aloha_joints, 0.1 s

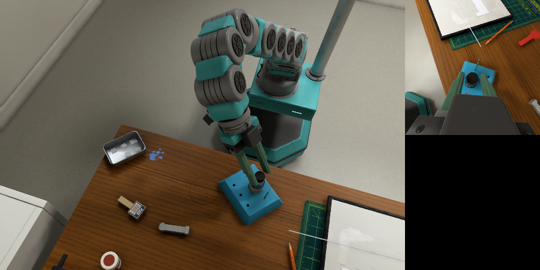R joints -6 15 12 1 20 40 -63, 695 6 96, 27 52 -81, 89 -47 0, 34. Torso joints 208. Camera 1046 -22 774, -51 -16 -84, -31 95 1
[-0.111, 0.259, 0.212, 0.009, 0.354, 0.693, -1.104, 0.42, 0.208]

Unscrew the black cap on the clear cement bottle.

[-0.111, 0.258, 0.212, 0.010, 0.353, 0.692, -1.105, 0.42, 0.208]
